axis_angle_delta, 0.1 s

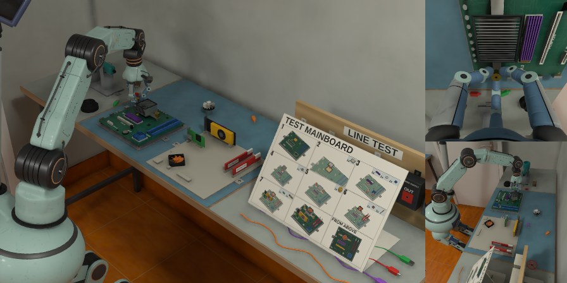R 525 269 56, 1 1 -100, -86 51 0, 14, tips 0 -14 147, 12 8 146, -14 8 146. Base. Camera -658 -1385 1148, 58 61 -54, 72 -69 0

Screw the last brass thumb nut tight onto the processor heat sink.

position: -0.1 0.0 -0.3; gripper: 0.0; thumb: 0.0 0.5 -0.2; index: -0.5 -0.2 -0.2; middle: 0.6 -0.4 -0.3
base: 0.0 0.0 0.0
